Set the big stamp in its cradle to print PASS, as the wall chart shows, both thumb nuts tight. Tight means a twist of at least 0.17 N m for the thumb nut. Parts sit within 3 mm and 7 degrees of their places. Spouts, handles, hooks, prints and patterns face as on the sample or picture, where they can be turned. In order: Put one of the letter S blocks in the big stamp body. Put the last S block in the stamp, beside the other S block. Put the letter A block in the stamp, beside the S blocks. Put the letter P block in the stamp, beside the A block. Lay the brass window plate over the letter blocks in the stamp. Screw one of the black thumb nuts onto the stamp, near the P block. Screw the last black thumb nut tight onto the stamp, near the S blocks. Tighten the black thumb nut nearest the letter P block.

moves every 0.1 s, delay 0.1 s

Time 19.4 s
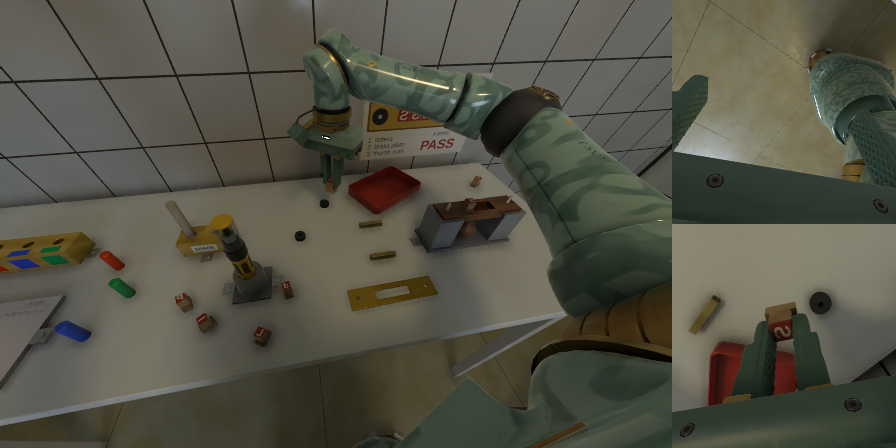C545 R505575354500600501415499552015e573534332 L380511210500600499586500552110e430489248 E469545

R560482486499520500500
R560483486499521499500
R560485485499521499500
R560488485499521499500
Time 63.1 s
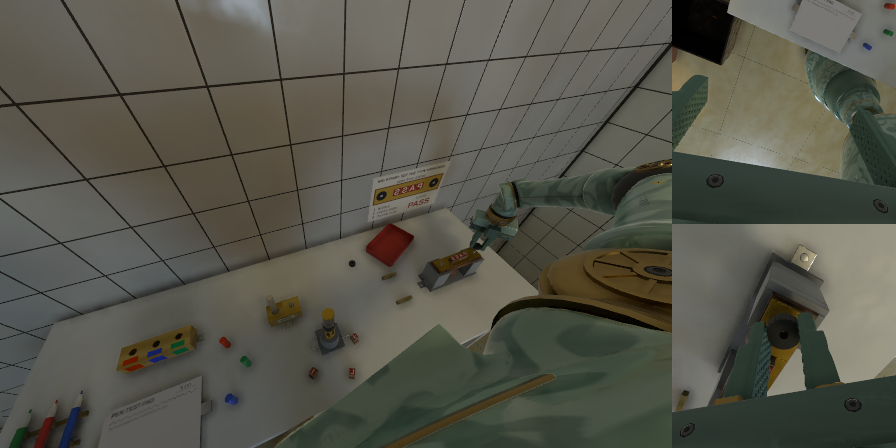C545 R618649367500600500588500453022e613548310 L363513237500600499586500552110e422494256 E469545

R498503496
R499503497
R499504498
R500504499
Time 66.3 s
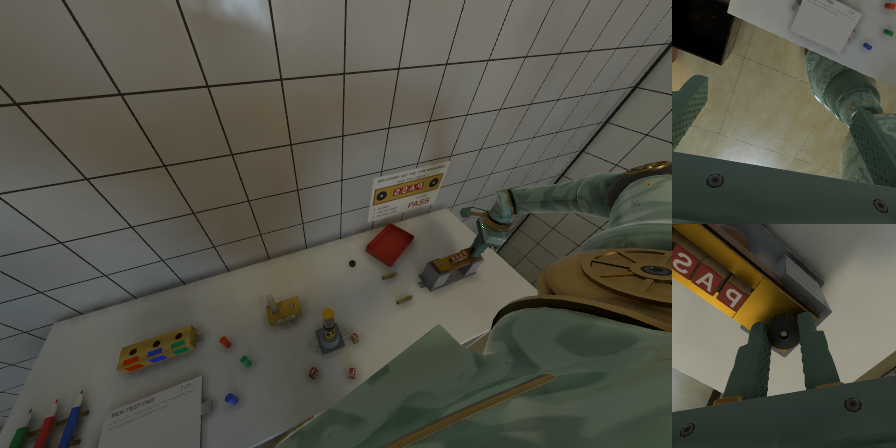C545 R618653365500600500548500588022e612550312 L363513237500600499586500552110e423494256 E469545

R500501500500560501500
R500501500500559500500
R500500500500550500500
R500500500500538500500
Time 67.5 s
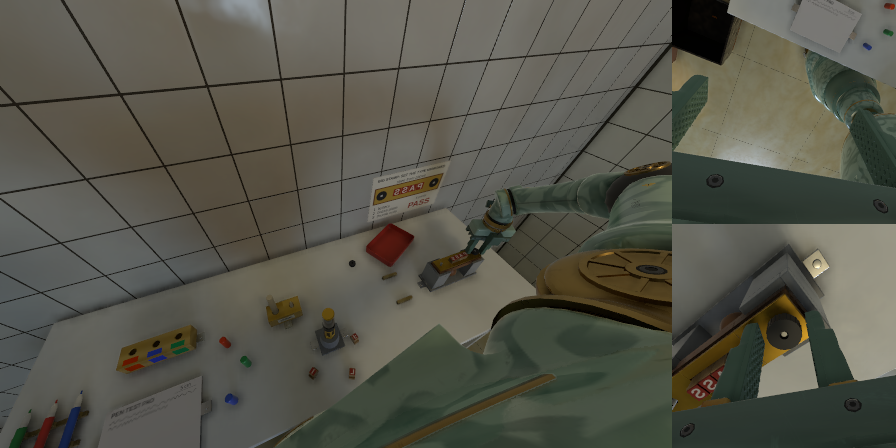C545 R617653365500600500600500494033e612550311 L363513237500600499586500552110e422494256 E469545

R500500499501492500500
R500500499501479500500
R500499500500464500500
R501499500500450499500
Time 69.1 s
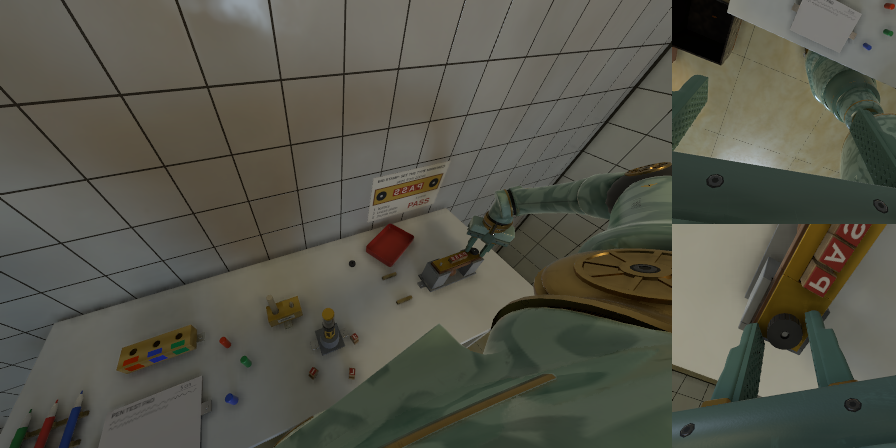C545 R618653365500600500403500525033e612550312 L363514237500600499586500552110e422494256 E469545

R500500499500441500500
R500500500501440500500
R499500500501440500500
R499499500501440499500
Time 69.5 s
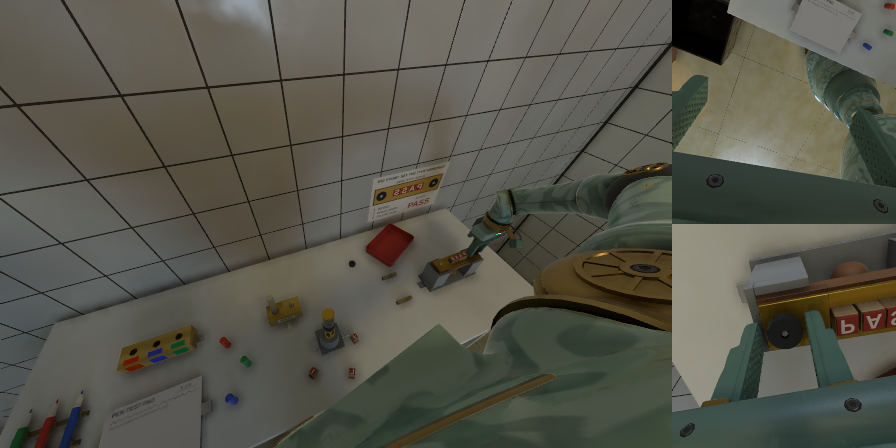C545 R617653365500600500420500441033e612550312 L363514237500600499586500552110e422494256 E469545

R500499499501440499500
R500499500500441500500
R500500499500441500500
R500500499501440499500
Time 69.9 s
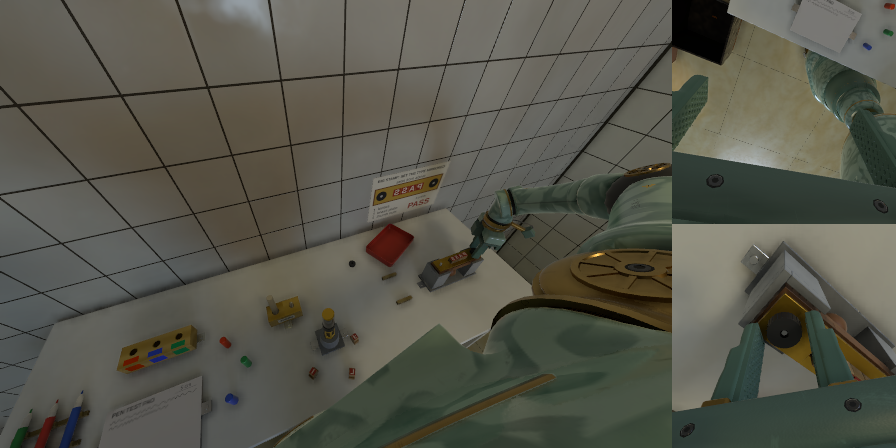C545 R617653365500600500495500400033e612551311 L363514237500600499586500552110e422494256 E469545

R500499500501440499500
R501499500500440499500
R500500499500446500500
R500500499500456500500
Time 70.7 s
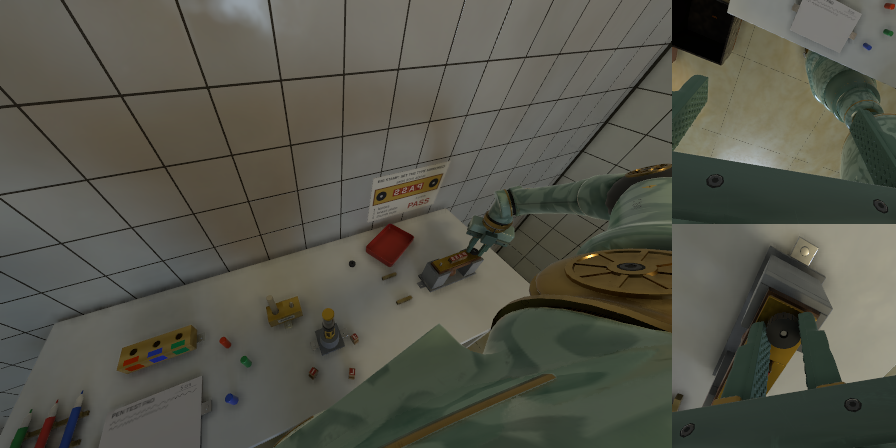C545 R617653365500600500588500453024e612551311 L363514237500600499586500552110e422494256 E469545

R500499500500508500500
R500499500500521500500
R500499500500536500500
R500499500500550500500
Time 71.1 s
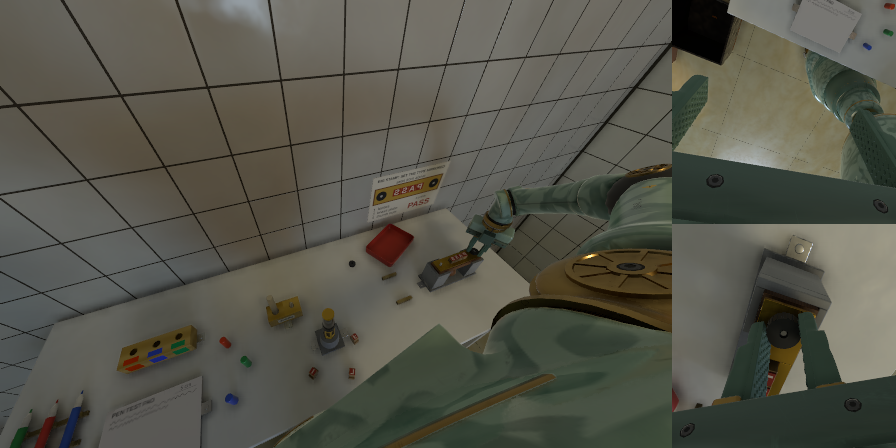C545 R617653365500600500571500429024e612551311 L363514237500600499586500552110e422494256 E469545

R500499500500557501500
R500500500500559501500
R500499500499560501500
R500499500499560501500
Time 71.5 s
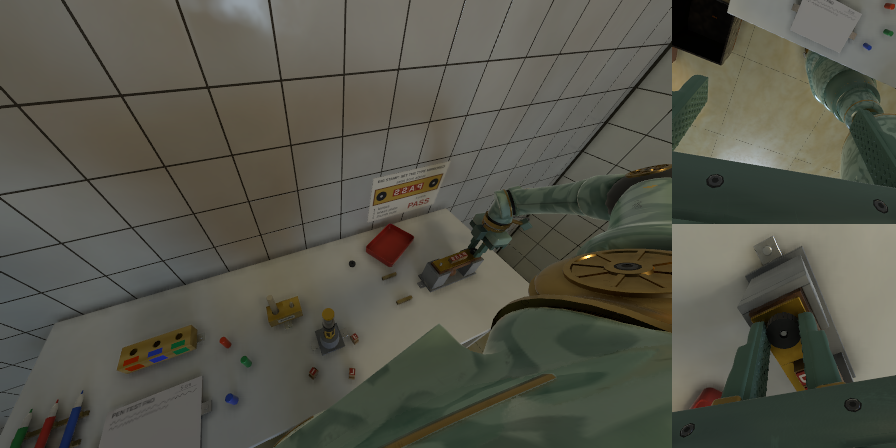C545 R617653365501600500492500400024e612551311 L363514237500600499586500552110e422494257 E469545

R500500500500560501500
R500500500500560501500e499497502
R500499500500560501500
R500499500500560502500
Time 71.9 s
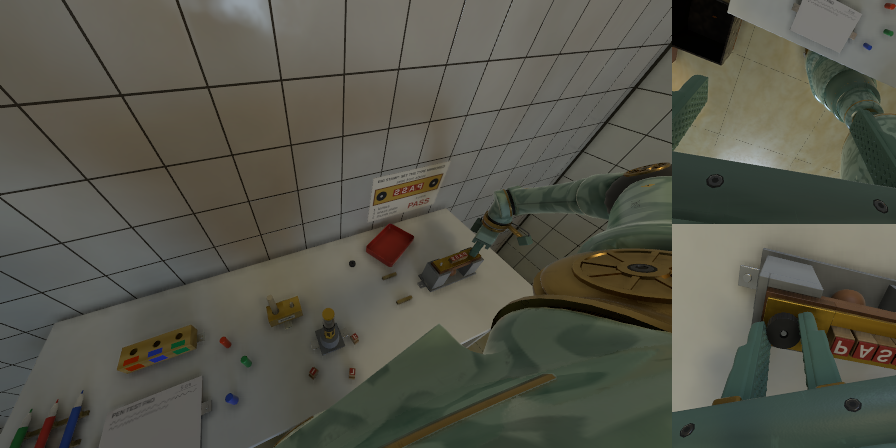C545 R618653365501600500417501444024e612550312 L363513237500600499586500552110e423494256 E469545

R500500499500560502500
R500500499500560502500
R500500500500560501500
R500500500500560501500
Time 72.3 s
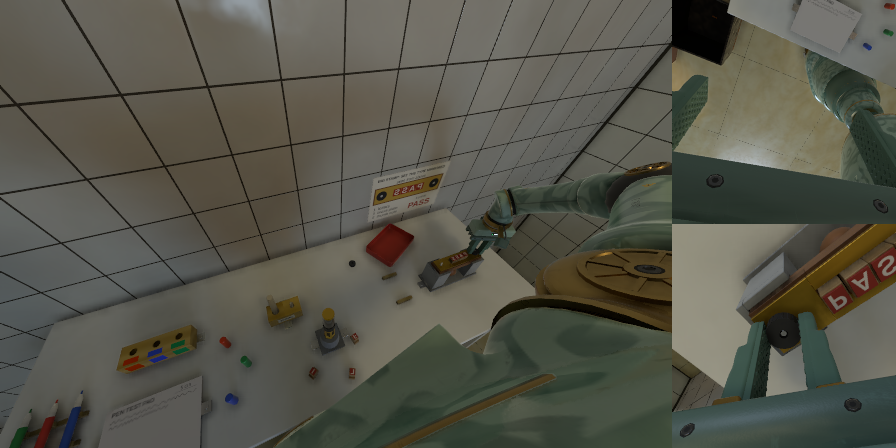C545 R618653365501600500404501529024e612550312 L363513237500600499586500552110e423494256 E469545

R500500500500560502500
R500500500500560502500
R500500500500560501500
R500500500500559501500
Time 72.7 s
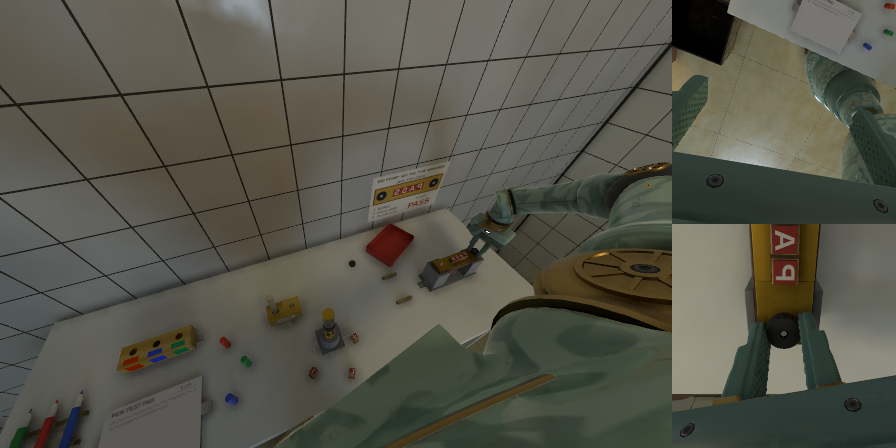C545 R618653365500600500462500593024e612550311 L363513237500600499586500552110e422494256 E469545

R499500500500560501500
R499500500500560501500
R499500500500559500500
R499500500500560500500
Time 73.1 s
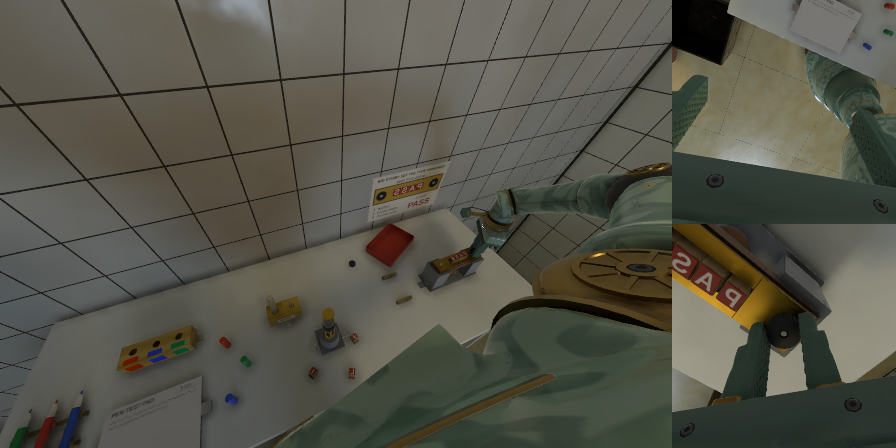C545 R617653365500600500548500587024e612550311 L363513237500600499586500552110e422494256 E469545

R500500500500560500500
R500500500500560500500
R500500500500554500500
R500499500500544500500
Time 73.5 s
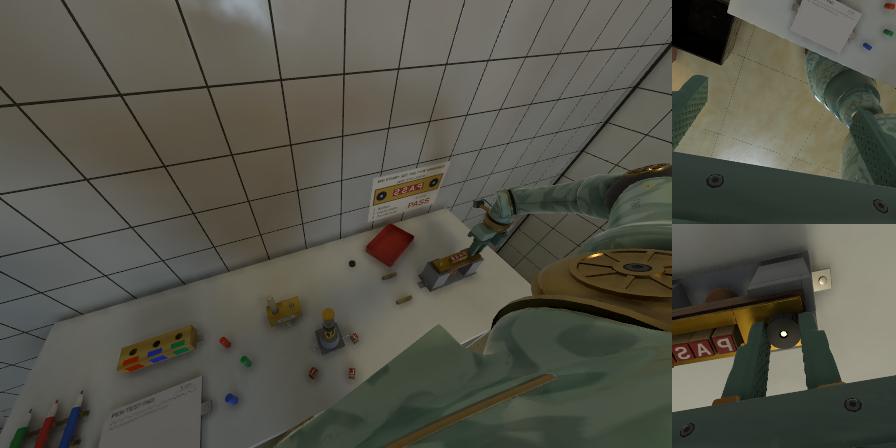C545 R618653365500600499598500520024e612551311 L363513237500600499586500552110e422494256 E469545

R500499500501529500500
R500499500501513500500
hold
hold
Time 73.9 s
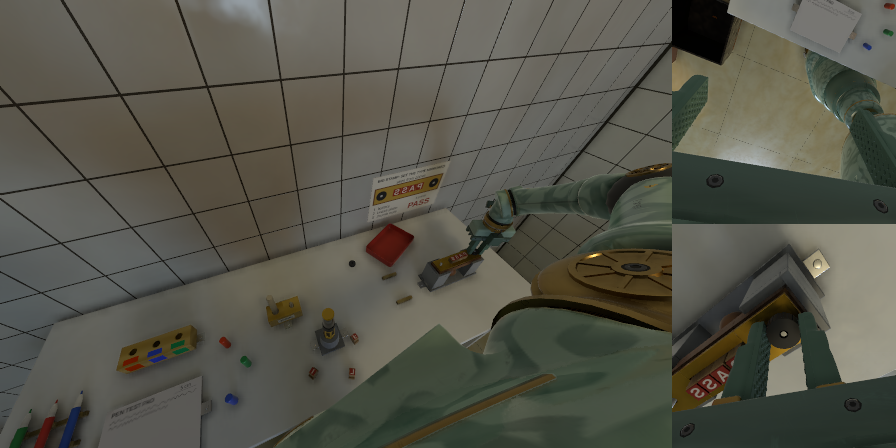C545 R617653365500600500600500494024e612550311 L363513237500600499586500552110e422494256 E469545

R500499500500500500510
hold
hold
hold
R500500499500498499500
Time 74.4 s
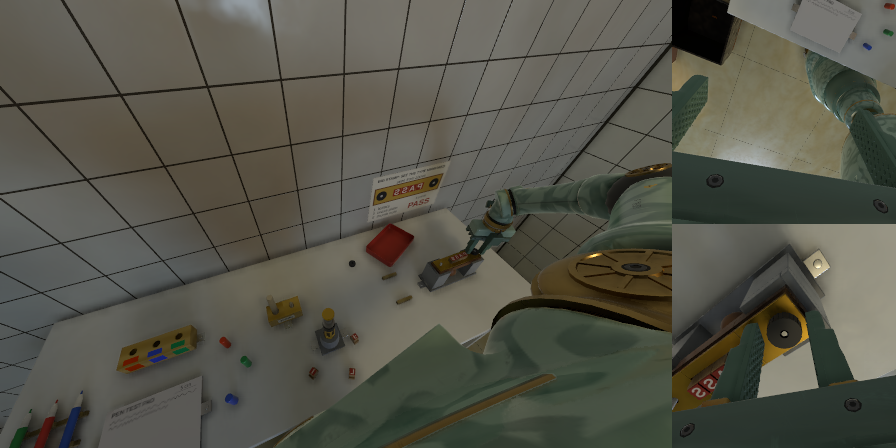C545 R617653365500600500600500494034e612550311 L363513237500600499586500552110e422494256 E469545

R500500499500486499500
R500500500501471500500
R501500500501456500500
R501499500500446500500
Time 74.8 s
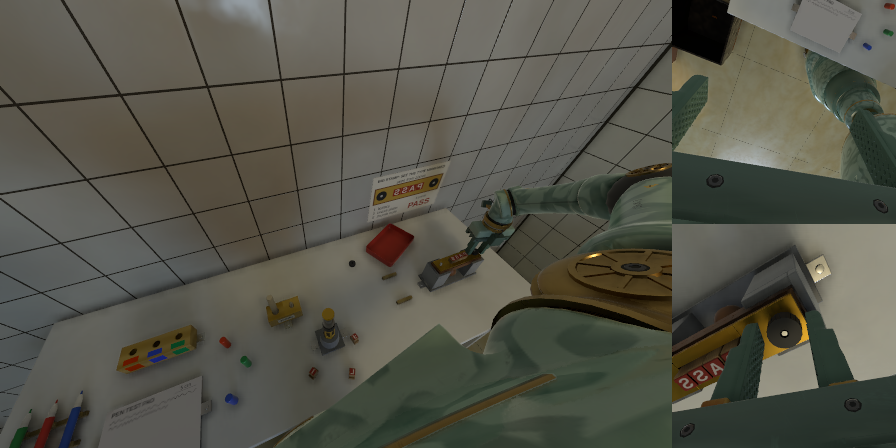C545 R617653365500600500597500524034e612550311 L363513237500600499586500552110e422494256 E469545

R500499500500442499500
R500500500501441499500
R500500499501440500500
R500499499500440500500
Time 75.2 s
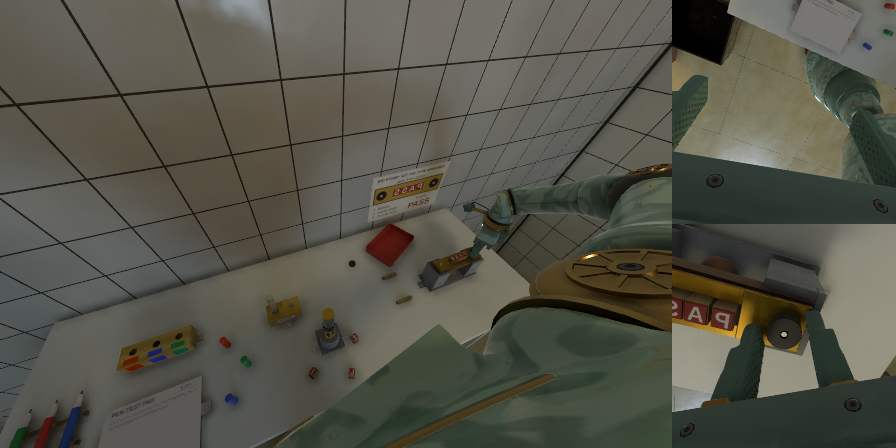C545 R618653365500600500545500589034e612551311 L363513237500600499586500552110e422494256 E469545

R501499500500440499500
R500500501501440499500
R500500500501440500500
R500500500500440500500
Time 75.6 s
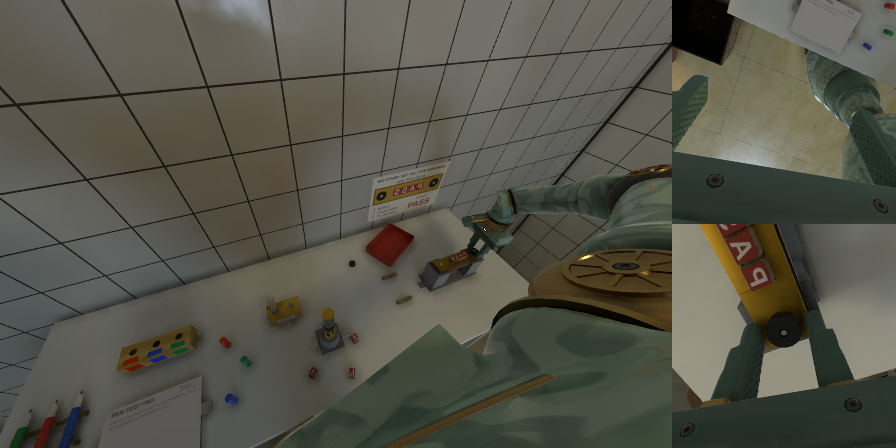C545 R618653365500600500459500591034e612551311 L363513237500600499586500552110e422494256 E469545

R500499500501440499500
R499500499501440499500
R500500499500440499500
R500499500500440500500
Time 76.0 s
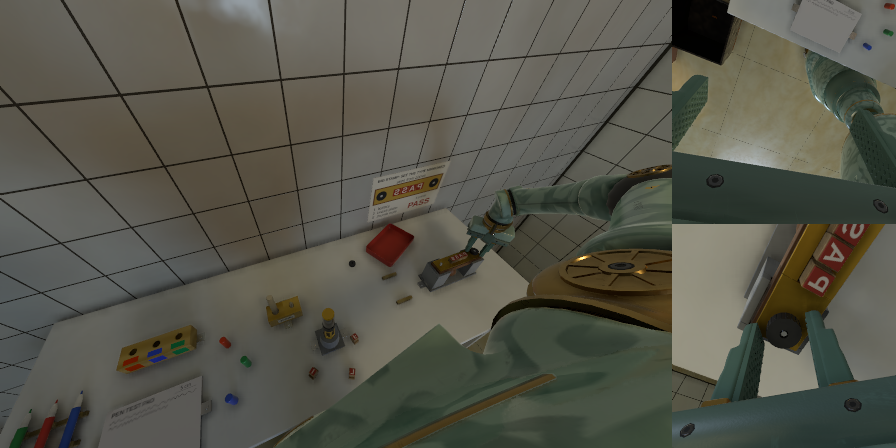C545 R617653365500600500403500525034e612551311 L363513237500600499586500552110e422494256 E469545

R500499500501441500500
R500500500501440500500
R500500500500440499500
R500499500500440499500
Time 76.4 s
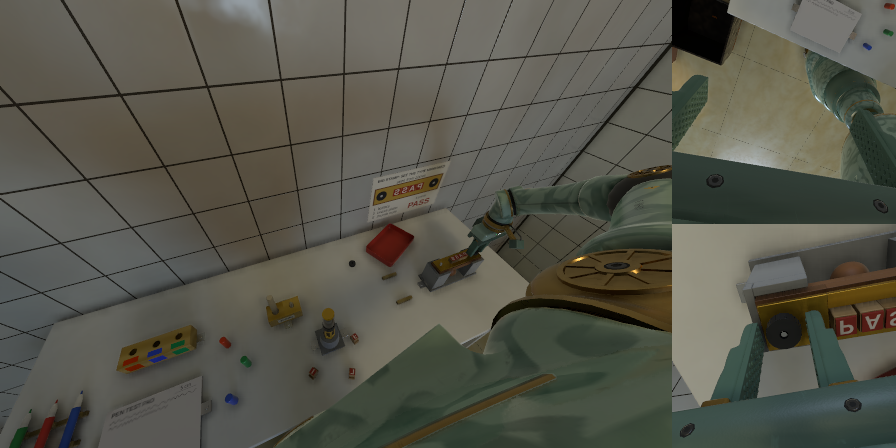C545 R617653365500600500419500441034e612551311 L363513237500600499586500552110e422494256 E469545

R500500499500440500500
R500500499500441500500
R500500500501441500500
R500499500501440500500
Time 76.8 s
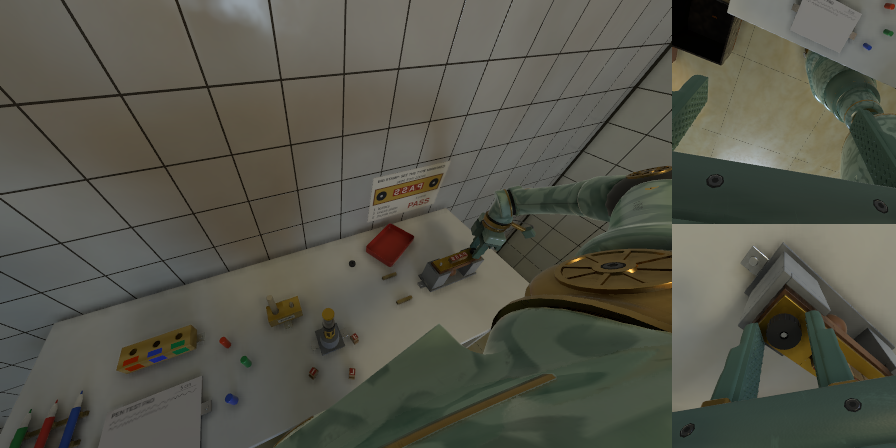C545 R617653365500600500495500400034e612551310 L363513237500600499586500552110e422494256 E469545

R500499499500440500500
R500499499500442499500
R500500500501451499500
R500500500500463500466
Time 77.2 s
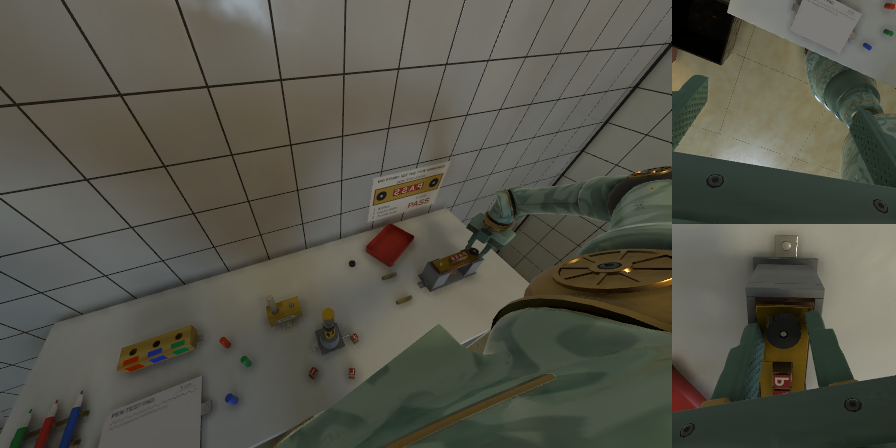C545 R617653365500600500573500431034e613551310 L363513237500600499586500552110e422494256 E469545

R500500499500479500500
hold
R500500499500499500500
R500500500500502500500
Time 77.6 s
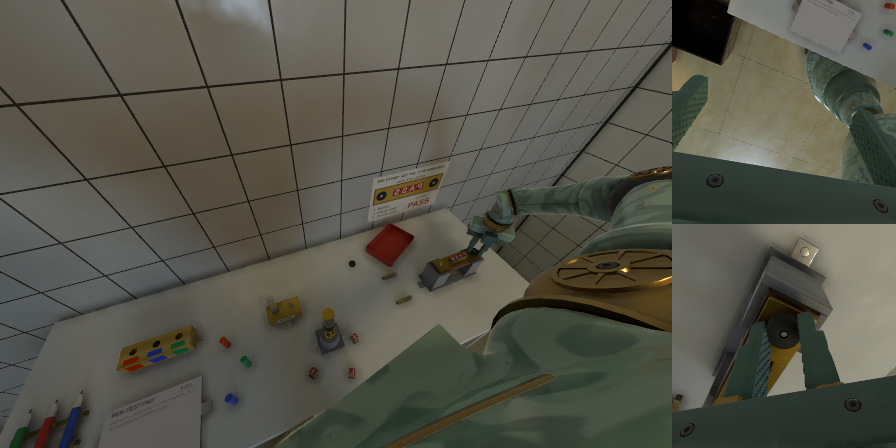C545 R617653365500600500588500453022e613551310 L363513237500600499586500552110e422494256 E469545

R500500500500514500500
R500500500500529500500e499497502
R500500500500544500500
R500500500500554501500
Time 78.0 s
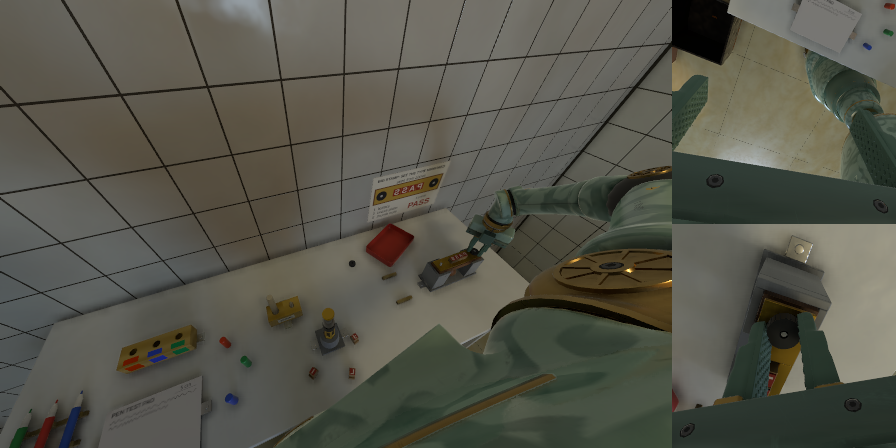C545 R617653365500600500571500429022e612550311 L363513237500600499586500552110e422494256 E469545

R500500500500559501500
R500500500499560501500
R500500500500560501500
R500500500500560501500
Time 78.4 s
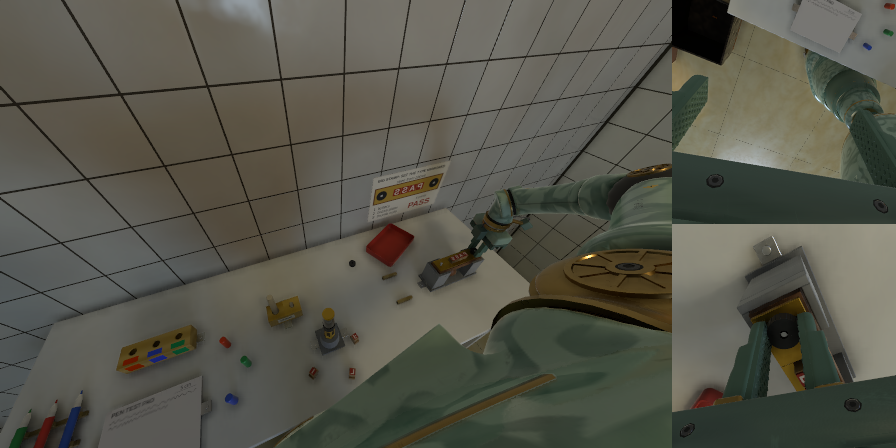C545 R618653365501600500492500400022e612550311 L363513237500600499586500552110e423494256 E469545

R500500500499560501500
R500500500500560502500
R500500500500560502500
R500500500499559501500
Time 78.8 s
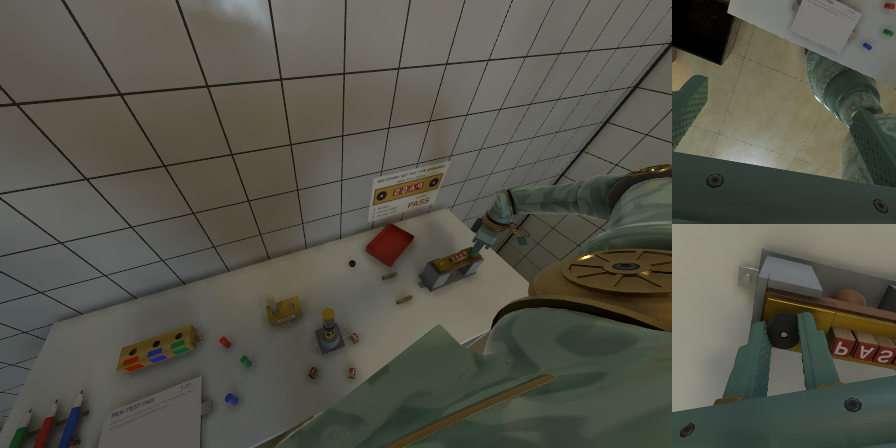C545 R618653365501600501417501444022e612551311 L363513237500600499586500552110e423494256 E469545

R500500500500560501500
R500500500500560502500
R500500500500560502500
R500500500500560501500
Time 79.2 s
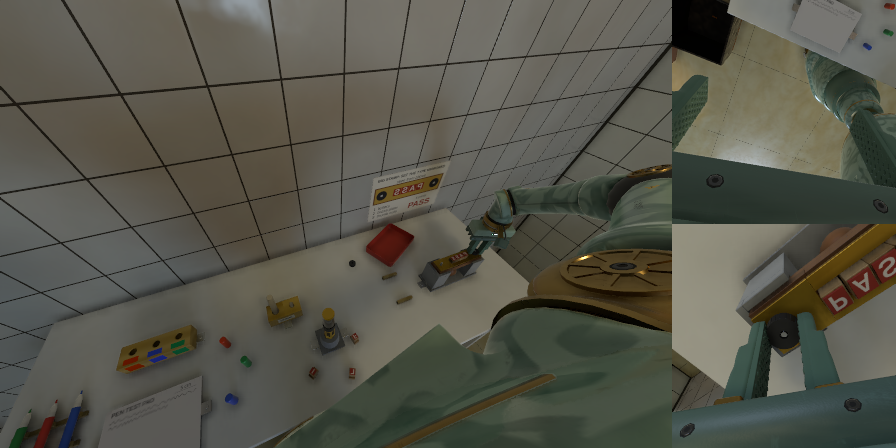C545 R618653365501600500404501529022e612551311 L363513237500600499586500552110e423494256 E469545

R500500500500560501500
R500500500500560502500
R500500500500560501500
R500500500500559501500
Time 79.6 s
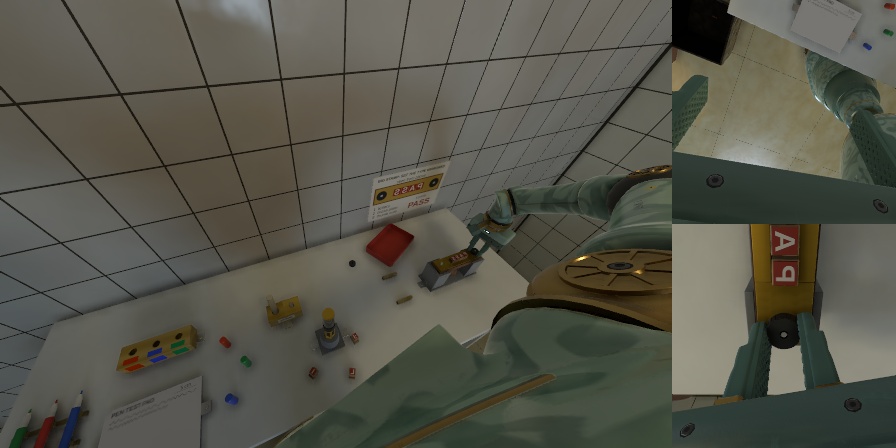C545 R618653365500600500463500593022e612551311 L363513237500600499586500552110e423494256 E469545

R500500500500560501500
R500500500500559500500
R500500500500560500500
R500500500500560500500
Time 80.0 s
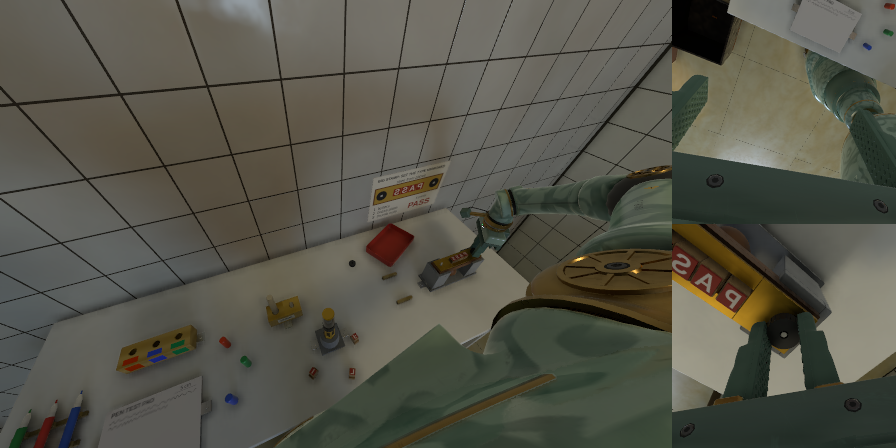C545 R618653365500600500548500588022e612551311 L363513237500600499586500552110e422494256 E469545

R500500499500560500500
R500500499500558500500e499497502
R500500500500549500500
R499500500500537500500
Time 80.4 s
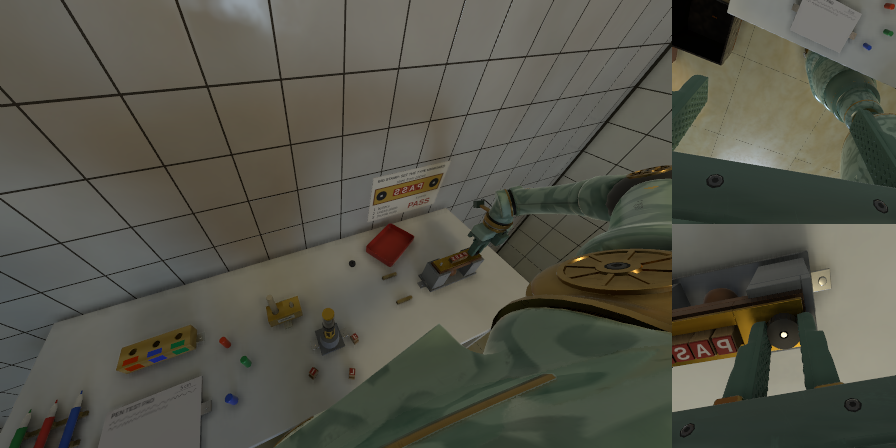C545 R618653365500600500598500520022e612551311 L363514237500600499586500552110e422494256 E469545

R500500499500521500500
hold
R500499500
hold
